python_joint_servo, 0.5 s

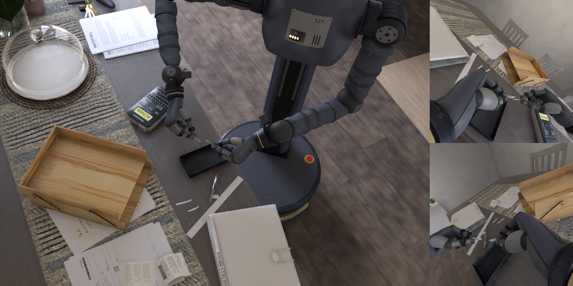R joints -43 58 0 116 -37 2 149, 382 -283 117, 31 78 -55, 93 -36 1, 0, tips 15 42 124, 17 53 125, 7 45 64, -10 43 57, -21 41 52. L joints 3 0 -42 96 31 -35 54, 402 -194 122, -16 -92 -34, -98 11 17, 0, tips 15 -41 124, 17 -51 126, 7 -44 64, -10 -43 57, -22 -42 52. Torso joints 759. Camera 1285 -43 1433, -56 -10 -82, -26 96 7
right.servo_j([-0.745, 1.018, 0.003, 2.031, -0.652, 0.028, 2.599])
right.gripper.move(0.000)
right.move_thumb(0.015, 0.042, 0.124)
right.move_index(0.017, 0.053, 0.125)
right.move_middle(0.007, 0.045, 0.064)
right.move_ring(-0.010, 0.043, 0.057)
right.move_little(-0.021, 0.041, 0.052)
left.servo_j([0.050, 0.003, -0.740, 1.676, 0.550, -0.607, 0.939])
left.gripper.move(0.000)
left.move_thumb(0.015, -0.041, 0.124)
left.move_index(0.017, -0.051, 0.126)
left.move_middle(0.007, -0.044, 0.064)
left.move_ring(-0.010, -0.043, 0.057)
left.move_little(-0.022, -0.042, 0.052)
torso.move(0.759)

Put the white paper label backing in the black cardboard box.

right.servo_j([-0.612, 1.084, -0.177, 2.014, -0.710, -0.047, 2.538])
right.move_thumb(0.017, 0.049, 0.122)
right.move_index(0.018, 0.047, 0.123)
right.move_ring(-0.010, 0.043, 0.058)
left.servo_j([0.268, 0.118, -0.814, 1.540, 1.114, -0.713, 0.914])
left.move_thumb(0.017, -0.049, 0.121)
left.move_index(0.018, -0.046, 0.124)
left.move_ring(-0.010, -0.043, 0.056)
left.move_little(-0.021, -0.042, 0.052)
